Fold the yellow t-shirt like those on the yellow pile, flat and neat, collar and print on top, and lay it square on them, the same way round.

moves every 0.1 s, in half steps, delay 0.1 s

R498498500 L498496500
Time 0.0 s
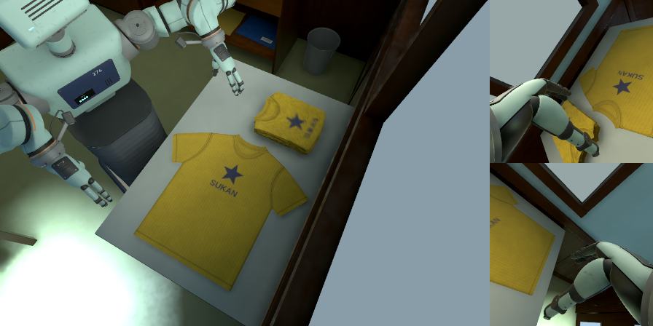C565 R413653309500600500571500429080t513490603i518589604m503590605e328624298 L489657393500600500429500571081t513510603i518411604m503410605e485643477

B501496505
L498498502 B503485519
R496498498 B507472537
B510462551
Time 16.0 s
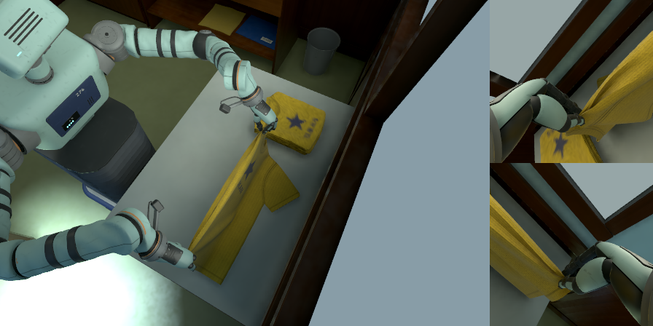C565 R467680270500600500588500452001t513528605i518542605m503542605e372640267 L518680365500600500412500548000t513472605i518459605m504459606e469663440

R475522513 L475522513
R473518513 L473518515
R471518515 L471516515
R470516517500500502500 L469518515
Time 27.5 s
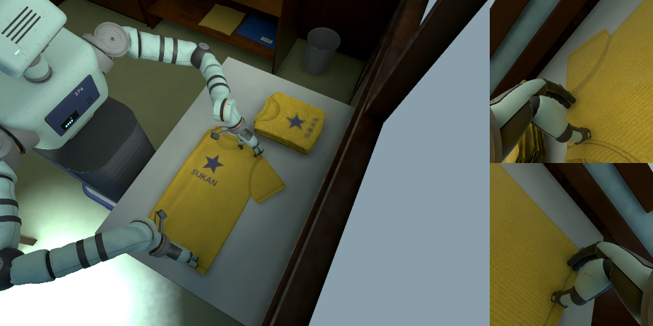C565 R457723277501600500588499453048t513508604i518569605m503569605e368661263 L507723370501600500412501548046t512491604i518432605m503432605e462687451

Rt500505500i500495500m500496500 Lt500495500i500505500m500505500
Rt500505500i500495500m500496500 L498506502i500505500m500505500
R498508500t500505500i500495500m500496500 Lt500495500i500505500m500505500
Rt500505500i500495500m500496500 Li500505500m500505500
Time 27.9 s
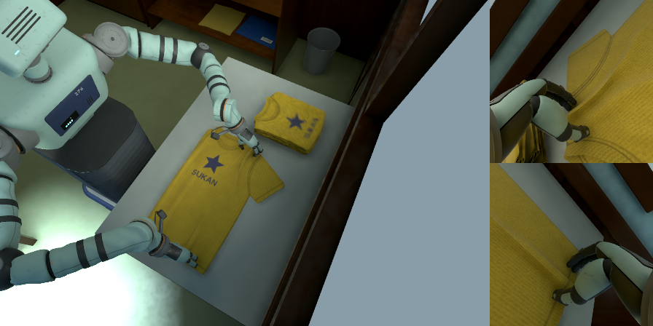C565 R457723277501600500588500453041t513511604i518565605m503565605e368661263 L507723370501600500412501548038t512488604i518437605m503438605e462687452

Ri500495500m500496501 Lt500495500i500505500m500505500
R498506500t500505500i500495500m500496501 Li500505500m500505500
Rt500505500i500495500m500496500 Lt500495500i500505500m500505500
R498508500t500505500i500495500m500495500 L500504500t500495500i500505500m500505500
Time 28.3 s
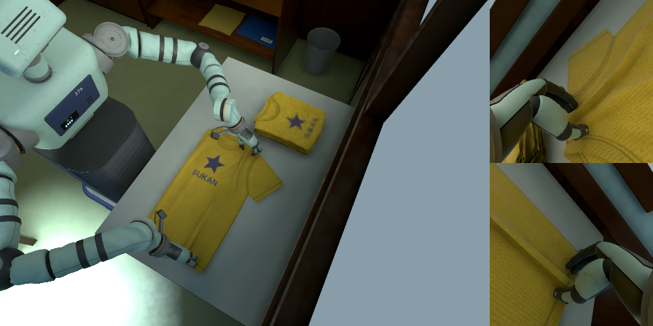C565 R457723277501600500588500453033t513514604i518561605m504560605e368661263 L507723370501600500412501548030t512485604i518442605m503444605e462687452

Rt500505500i500494500m500495500 Lt500495500i500505500m500505500
Rt500505500i500494500m500496500 L498506500t500495500i500505500m500505500
Rt500505500i500494500m500495500 Lt500494500i500505500m500505500
R498506500t500506500i500494500m500496500 Li500505500m500505500
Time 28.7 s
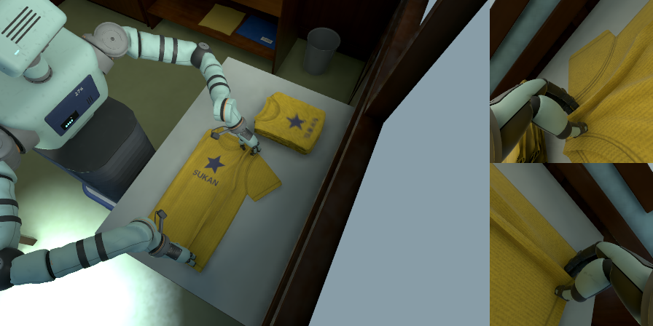C565 R457723277501600500588500453024t512518605i518555606m504554605e368661263 L507723370501600500412501548021t512482605i518448605m504450605e462687451

Rt500506500i500494500m500496501 Lt500494500i500505500m500505500
Rt500506499i500493499m500495500 Lt501493500i500505500m500505500
R498508500t500506500i500493500m500495500 Lt501493500i500505500m500505500
Rt500506500i500494500m500495500 L500504500t501492500i500506500m500505500
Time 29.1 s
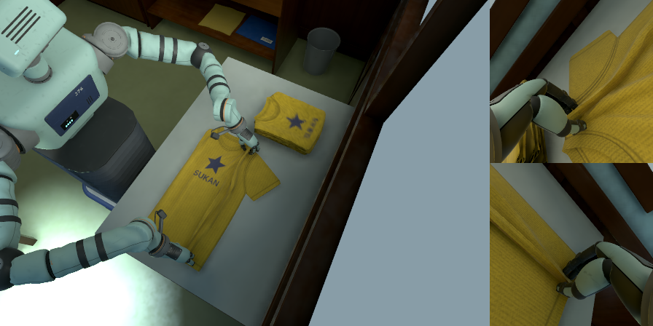C565 R457723277500600500588500453013t513523605i518549606m504549605e368661263 L507723370501600500412501548011t512478605i518454606m504455605e462687451

Ri500494499m500495500 L500506500t500492500i500506499m500506500
Rt500507500i500492498m500495500 Lt500492499i500505498
Rt500508499m500495500 Lt501486496i499507497m500504497
R500506498t500503499m500495500 Lt503469487i497517492m501510494
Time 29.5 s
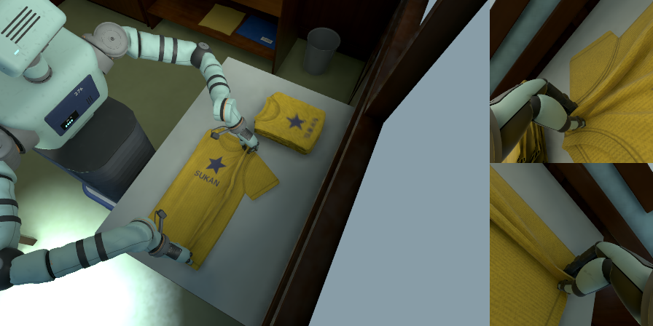C565 R457723277500600500588500453004t513526605i518542606m504543605e368661263 L507723370501600500412501548002t512474606i518459605m503460606e462687451

Rt501514496i499493497m500496498 L500506500t506457475i496526484m502515490
Rt503531487i497483491m501491494 Lt507455471i496528481m502516490
R498508500t506544475i496474484m501487491 Li495527481
Rt507545471i496472482m501486490 Lt507455471
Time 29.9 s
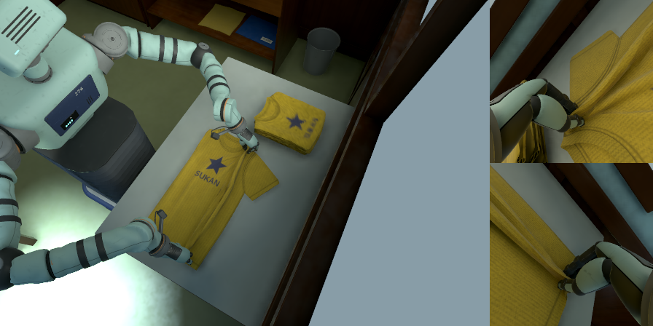C565 R457723277500600500588500453001t513527605i518541605m504541605e368660263 L507723370501600500412500548000t512472605i518461605m503461605e462687451

hold
Ri496472481 Lt507455471i495528481
Rt507545471m501484491
hold
hold
Ri496471481m501484490
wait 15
R496502500 L498498502
R494494501 L494490505
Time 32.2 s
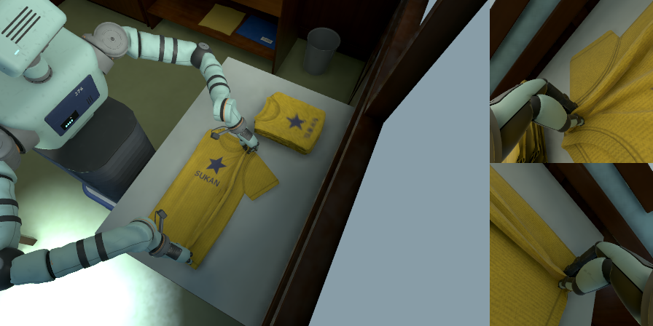C565 R457723277500600500588500453000t513528605i518541605m504541606e368661263 L507723370501600500412501548000t512472605i518461605m503461605e462687451

R490484501 L492480505
R484470504 L489468507
R481458508 L483458510498498502500
R479454510 L479454512
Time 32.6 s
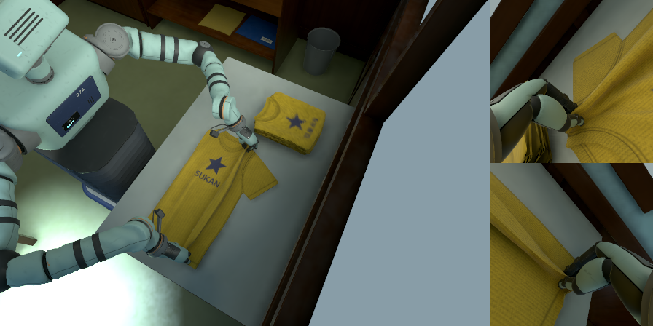C565 R456720277500600500588500453000t513528605i518541605m504541606e366658262 L506720371501600500412501548000t513472605i518460605m503461606e462685453

R477454512 L477454514
R473454513 L475452515
R471452515 L471452515
R468454518 L467454516
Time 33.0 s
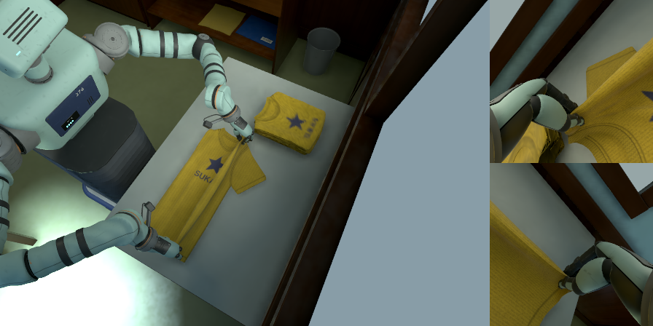C565 R451710279500600500588500453000t513528605i518541605m504541606e362652261 L501710373500600499412500547000t513472605i518460605m503461606e463680457

R466456518 L466456518
R466458518 L466456520
R466458520 L466458518
R464460520 L464460518
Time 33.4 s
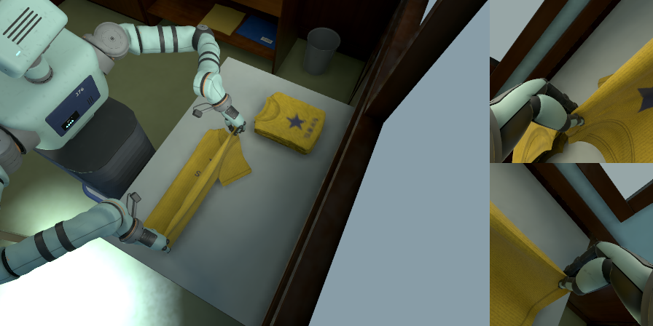C565 R444701283501600500588499453000t513528605i518541605m504541606e356646260 L494700377500600499412500547000t513472605i518460605m503461606e463674461

R464460520 L462460520
R462462520 L462460520
R460462520 L462462520
R460464520 L460464522
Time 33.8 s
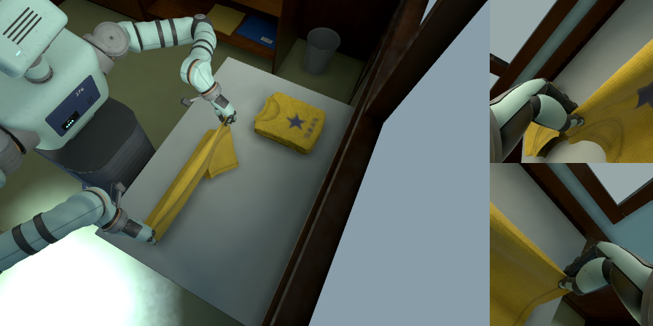C565 R436693287501600500588499453000t513528605i518541605m504541606e350641260 L486692381500600499412500547000t513472605i518460605m503461606e463667465

R460466522 L458466523
R458468523 L458468523
R460470520 L460470520
R462474520 L462472520
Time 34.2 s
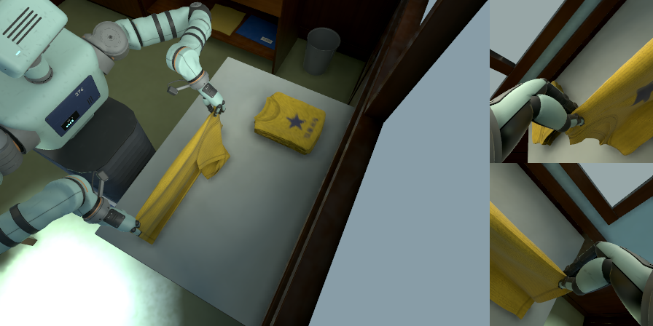C565 R427686292501600500588500453000t513528605i518541605m504541606e344637260 L478685386500600499412501547000t513472605i518460605m503461606e461660470

R466478518 L466476518
R471482515 L471482515
R479486512 L479486510
R485490508 L487490507
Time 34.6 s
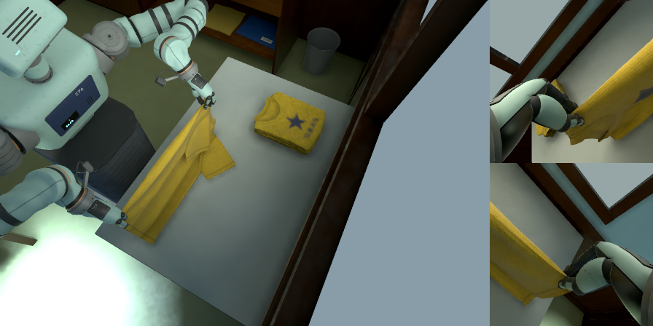C565 R420681296500600500588500453000t513528605i518540605m504541606e340635260 L470681390500600499412500547000t513472605i518460605m503461606e459654474

L492494505
hold
hold
hold
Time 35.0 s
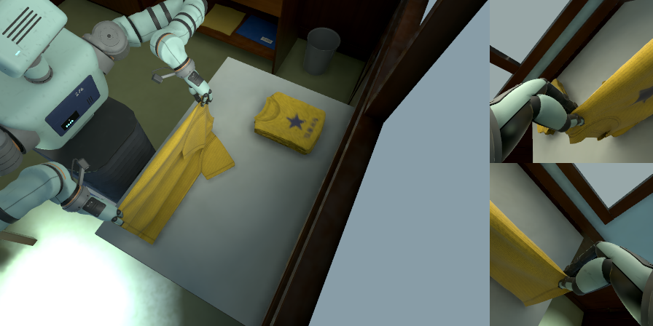C565 R418680297500600500588500453000t513528605i518540605m504541606e339634261 L469680391500600499412500547000t513472605i518460605m503461606e459652475

hold
hold
hold
hold
